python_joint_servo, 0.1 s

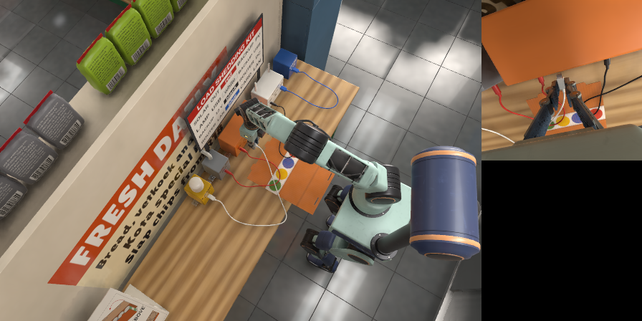R joints -26 43 -38 103 36 47 -28, 524 -13 63, 0 1 -100, -1 -100 -1, 15. Torso joints 394. Base. Camera 166 489 1451, 24 -27 -93, -85 -52 -7
arm.servo_j([-0.460, 0.749, -0.658, 1.796, 0.620, 0.818, -0.496])
arm.gripper.move(0.015)
torso.move(0.394)
base.move(0.000, 0.000, 0.000)

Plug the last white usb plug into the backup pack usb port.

arm.servo_j([-0.447, 0.764, -0.645, 1.780, 0.626, 0.806, -0.515])
arm.gripper.move(0.008)
